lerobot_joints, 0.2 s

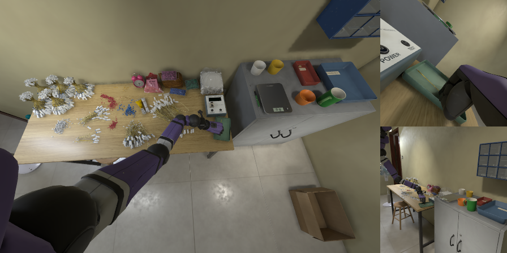R joints -64 21 51 63 -27 20, 424 337 12, 32 -5 -95, 93 -16 32, 0, tips 21 45 80, 18 50 119, 6 36 87, -9 31 78, -20 32 70. Torso joints 335. Base. Camera 204 56 843, 3 36 -93, 100 -8 0
{"j1.pos": -63.9, "j2.pos": 20.7, "j3.pos": 51.2, "j4.pos": 63.3, "j5.pos": -27.4, "j6.pos": 20.1, "grip.pos": 0, "thumb_x.pos": 21.5, "thumb_y.pos": 45.1, "thumb_z.pos": 79.8, "index_x.pos": 17.7, "index_y.pos": 49.5, "index_z.pos": 119.2, "middle_x.pos": 5.9, "middle_y.pos": 36.3, "middle_z.pos": 87.0, "ring_x.pos": -9.0, "ring_y.pos": 31.4, "ring_z.pos": 77.7, "little_x.pos": -19.5, "little_y.pos": 32.1, "little_z.pos": 70.5, "t1.pos": 335.2, "forward.pos": 0.0, "left.pos": 0.0, "turn_left.pos": 0.0}

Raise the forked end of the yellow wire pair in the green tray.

{"j1.pos": -63.1, "j2.pos": 20.9, "j3.pos": 50.8, "j4.pos": 62.6, "j5.pos": -27.2, "j6.pos": 20.1, "grip.pos": 0, "thumb_x.pos": 21.4, "thumb_y.pos": 45.0, "thumb_z.pos": 79.6, "index_x.pos": 17.2, "index_y.pos": 50.1, "index_z.pos": 119.6, "middle_x.pos": 6.0, "middle_y.pos": 36.0, "middle_z.pos": 87.3, "ring_x.pos": -9.0, "ring_y.pos": 31.5, "ring_z.pos": 77.6, "little_x.pos": -18.5, "little_y.pos": 32.2, "little_z.pos": 71.1, "t1.pos": 335.2, "forward.pos": 0.0, "left.pos": 0.0, "turn_left.pos": 0.0}
